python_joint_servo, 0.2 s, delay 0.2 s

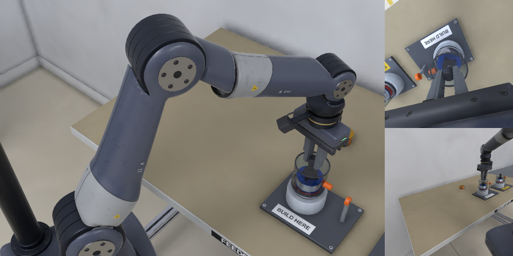R joints 3 33 76 0 70 165, 545 -22 149, 1 1 -100, -20 98 0, 18. Torso joints 516. Base. Camera 49 -527 891, 29 66 -69, 90 -43 -4
arm.servo_j([0.050, 0.582, 1.325, 0.008, 1.224, 2.884])
arm.gripper.move(0.018)
torso.move(0.516)
base.move(0.000, 0.000, 0.000)

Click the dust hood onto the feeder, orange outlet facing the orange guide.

arm.servo_j([0.050, 0.612, 1.356, 0.008, 1.163, 2.884])
arm.gripper.move(0.001)
